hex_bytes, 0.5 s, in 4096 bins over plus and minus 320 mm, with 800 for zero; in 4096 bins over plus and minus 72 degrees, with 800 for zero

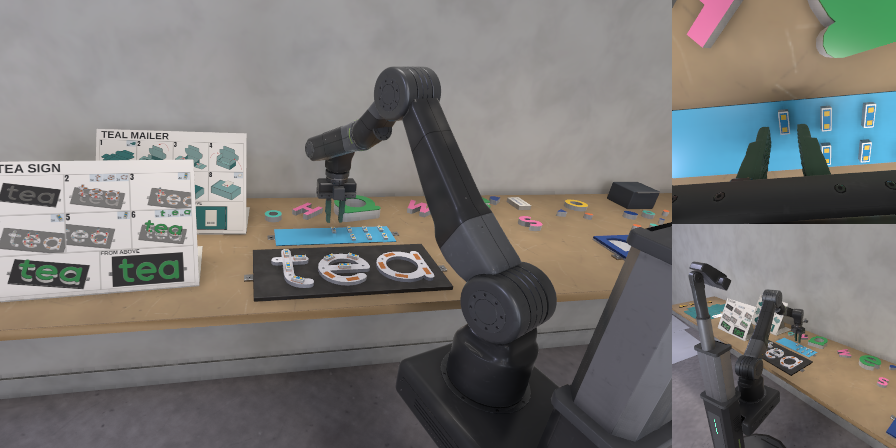R 29 537 1137, 0 100 0, 98 0 18, 27. Base. Camera 586, 3 44 90, 100 -6 0

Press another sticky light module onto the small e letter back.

8048048B77FE7FC801FFF800800800
